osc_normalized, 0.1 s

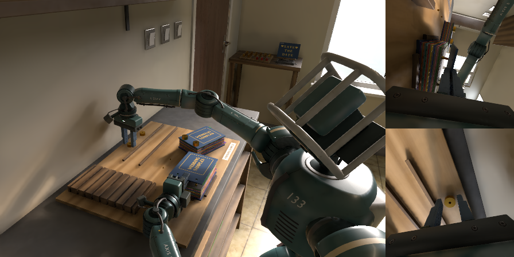R 573 -464 31, 1 -1 -100, 81 -58 1, 33. L 362 -163 78, -42 -91 -4, -3 -4 100, 3. Base. Camera 419 540 625, -9 -88 -47, -100 8 4

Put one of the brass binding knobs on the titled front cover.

[0.001, -0.001, -0.002, 0.000, 0.000, 0.000, 0.41, 0.000, 0.000, 0.000, 0.000, 0.000, 0.000, 0.99, 0.000, 0.000, 0.000]
